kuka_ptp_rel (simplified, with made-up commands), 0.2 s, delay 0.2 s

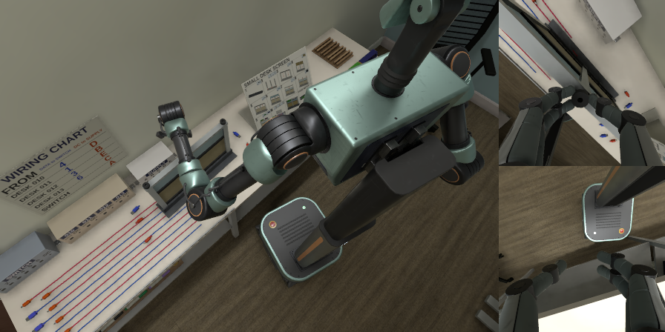R joints -49 9 120 9 -74 -85, 130 -256 134, -5 4 -100, 2 100 4, 45, tips 0 -31 145, 12 30 146, -12 30 146. L joints 3 40 102 40 -104 160, 422 423 293, -2 1 -100, 88 -47 -2, 18, tips 0 17 145, 12 -18 146, -12 -17 146. Torso joints 928. Base. Camera -177 459 1271, 39 -21 -90, -47 -88 0

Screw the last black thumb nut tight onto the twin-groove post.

R: GRIP(44.9)
L: PTP_REL {A1 -0.55, A2 0.12, A3 0.69, A4 -0.20, A5 0.48, A6 -23.14}
L: GRIP(2.0)
L: SET_thumb({thumb_x 0.0, thumb_y -1.0, thumb_z -1.0})
L: SET_index({index_x 0.0, index_y 1.3, index_z -0.1})
L: SET_middle({middle_x 0.0, middle_y 1.2, middle_z 0.0})
